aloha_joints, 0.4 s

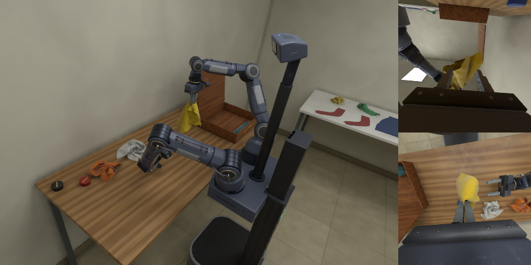R joints -18 35 34 68 -32 98 -129, 444 -1 392, 0 0 -100, 2 100 0, 3. L joints 27 60 3 91 63 93 -153, 468 125 179, 0 -98 21, 100 0 0, 55. Torso joints 592. Base. Camera -261 1013 1006, 44 -71 -55, -80 -59 11
[0.469, 1.044, 0.053, 1.580, 1.094, 1.621, -2.663, 0.50, -0.322, 0.608, 0.595, 1.193, -0.553, 1.705, -2.245, 0.02, 0.592, 0.000, 0.000, 0.000]

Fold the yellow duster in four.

[0.435, 1.052, 0.077, 1.604, 1.123, 1.571, -2.674, 0.39, -0.322, 0.608, 0.595, 1.192, -0.553, 1.705, -2.245, 0.04, 0.592, 0.000, 0.000, 0.000]
